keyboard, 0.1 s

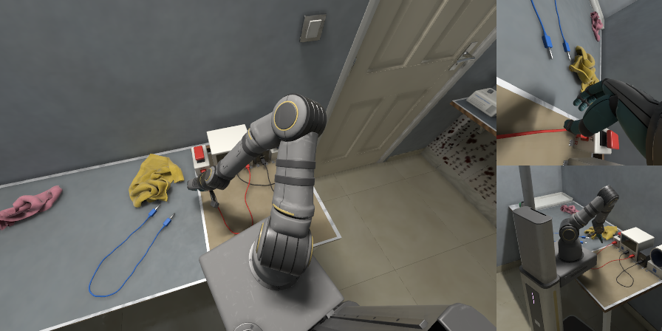R -191 697 388, 5 95 32, -99 0 14, 28, tips 13 19 104, 18 60 105, 3 60 105. Base. Head -30 54. Camera 777, 0 81 58, 100 0 0

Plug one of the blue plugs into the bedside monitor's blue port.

> a17 f1 s17 e3
